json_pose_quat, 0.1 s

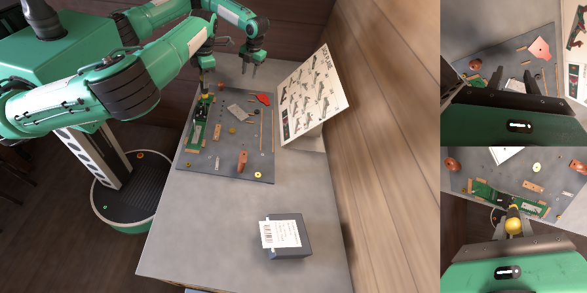R 451 184 225, 0 0 -100, 63 -78 0, 28. L 585 424 144, 1 0 -100, 94 -35 1, 47. Base. Camera 694 -435 716, -15 57 -81, 95 31 4
{"right": {"position": [0.451, 0.184, 0.225], "rotation": [0.002, 0.943, 0.334, 0.001], "gripper": 0.028}, "left": {"position": [0.585, 0.424, 0.144], "rotation": [0.001, 0.823, 0.569, 0.004], "gripper": 0.047}, "base": [0.000, 0.000, 0.000]}

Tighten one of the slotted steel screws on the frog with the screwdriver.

{"right": {"position": [0.450, 0.184, 0.225], "rotation": [0.002, 0.843, 0.537, 0.000], "gripper": 0.000}}
